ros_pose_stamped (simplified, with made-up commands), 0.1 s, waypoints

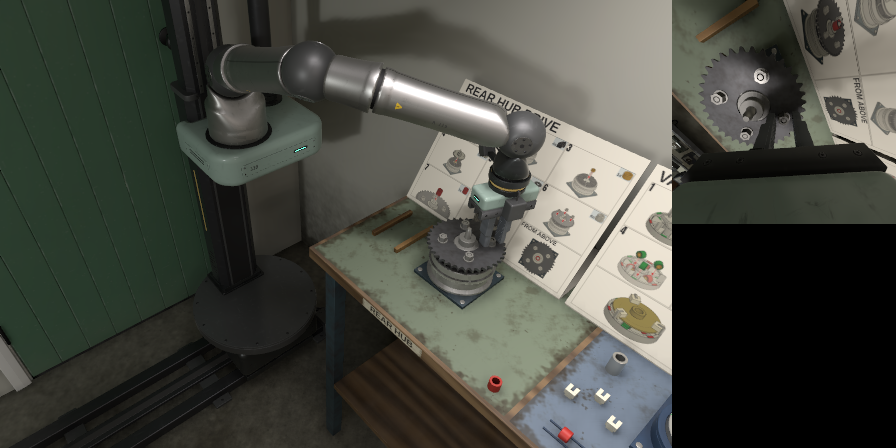R 692 173 910, 1 0 -100, 35 94 0, 23. Base. Camera 1063 -514 1559, -59 48 -65, 62 78 1
pose: {position: {x: 0.6918, y: 0.1732, z: 0.9097}, orientation: {x: 0.177, y: 0.984, z: -0.001, w: 0.006}}
gripper: {position: 0.0231}
base: {forward: 0.0000, left: 0.0000, turn_left: 0.000}

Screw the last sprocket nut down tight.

pose: {position: {x: 0.6917, y: 0.1734, z: 0.9089}, orientation: {x: -0.221, y: 0.975, z: -0.003, w: 0.004}}
base: {forward: 0.0000, left: 0.0001, turn_left: 0.000}
